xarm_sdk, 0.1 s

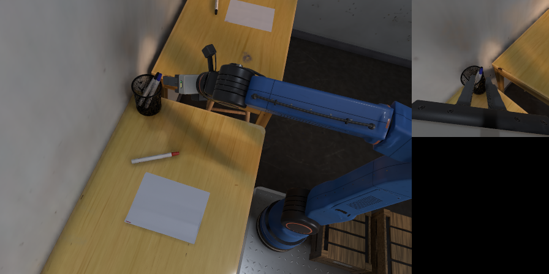R 837 -201 183, 67 -39 -63, -70 -61 -37, 28. Camera 648 365 891, 5 -50 -86, -96 -27 10
arm.set_servo_cartesian([836.5, -201.3, 183.2, -149.5, -43.4, -70.7])
arm.set_gripper_position(188)

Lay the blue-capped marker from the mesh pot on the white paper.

arm.set_servo_cartesian([840.3, -203.3, 178.2, -149.3, -43.5, -70.7])
